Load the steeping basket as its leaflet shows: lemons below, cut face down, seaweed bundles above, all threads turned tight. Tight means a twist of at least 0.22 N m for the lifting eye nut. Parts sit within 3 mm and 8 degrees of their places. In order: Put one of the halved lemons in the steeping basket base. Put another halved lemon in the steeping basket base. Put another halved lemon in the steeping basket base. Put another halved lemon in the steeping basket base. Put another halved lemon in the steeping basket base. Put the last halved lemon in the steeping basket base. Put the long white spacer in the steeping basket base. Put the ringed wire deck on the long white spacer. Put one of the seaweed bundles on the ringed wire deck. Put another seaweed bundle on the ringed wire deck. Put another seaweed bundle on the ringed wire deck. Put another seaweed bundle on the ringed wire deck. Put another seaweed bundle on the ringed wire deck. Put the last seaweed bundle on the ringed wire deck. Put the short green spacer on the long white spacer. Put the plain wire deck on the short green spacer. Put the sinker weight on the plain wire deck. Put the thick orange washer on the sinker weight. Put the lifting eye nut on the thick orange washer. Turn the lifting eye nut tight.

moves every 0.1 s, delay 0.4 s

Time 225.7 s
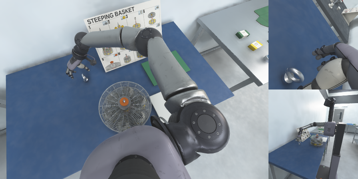C566 R427638333500600500411500454081t513492603i518586605m503588606r490573604e514574324 E476567

hold
hold
hold
hold
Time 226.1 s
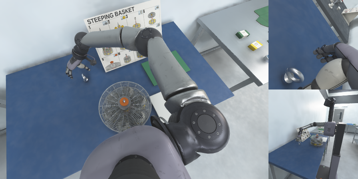C566 R427638333500600500411500454081t512489603i518589604m503590605r489589602e514574324 E476567

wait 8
R501507499500497500500t500504501i500497501m500498500r500499500
R501516499501495500500t500515501i500486501m500490500r500490500
R501526500501492500500t500517501i500485501m500488500r500488500
R500533500501491500500t500514500i500487500m500488500r500489500
R500536500t500505500i500495500m500488500r500489500
R500535499500495500500t500505500i500495500m500494500r500495500
R500532499i500496500m500495500r500495500
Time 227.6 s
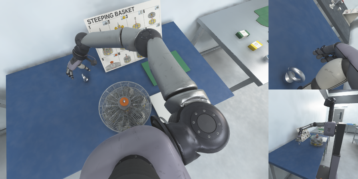C566 R427640333500600500412500452080t513493604i518585605m503587605r489587602e513575324 E476567

R500527499i500499500m500501500r500494500
R500520499t500509500i500497500m500498500r500493500
R500512499t500505500i500495500m500495500r500495500
Rt500504500m500495500r500495500
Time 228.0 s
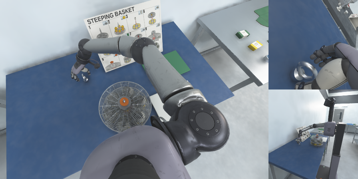C566 R427650333500600500416500445053t513506604i518572605m503572605r490573602e510582321 E476567

R500502499t500503500i500495500m500495500r500495500
Rt500503500i500495500m500495500r500495500
Rt500503500i500495500m500495500r500495500
Rt500503500i500495500m500495500r500495500
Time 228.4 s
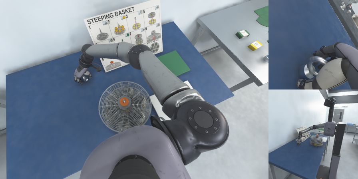C566 R427658333500600500417500444043t513514604i518568605m504570605r490567602e507587319 E476567

Rt500504500i500495500m500495500r500495500
Rt500504500i500495500m500495500r500494500
Rt500504500i500495500m500495500r500494500
Rt500504500i500495500m500495500r500494500
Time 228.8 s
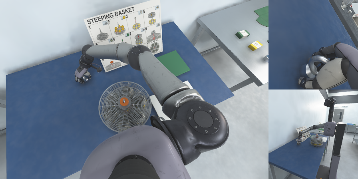C566 R427658333500600500417500444034t513517604i518562605m504564605r490561602e507587319 E476567

Rt500499500i500500499m500495500r500494500
R500498499t500501500i500498500m500499500r500497500
R501490499t501509498i500495499m500499499e505497503
R501479499t501516496i500491498m500498498e508490506
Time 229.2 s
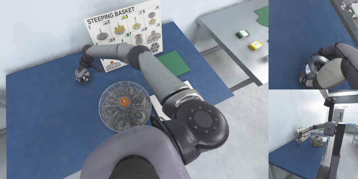C566 R427658333500600500417500444025t513520605i518557606m504558605r490555602e507587319 E476567

R500464499500499500500t501514497i500492498e509482509
R500452499500497500500m500494498r500499500
R500442499500491500500i499493498m500492498
R500436499500485500500t501513497i499492498
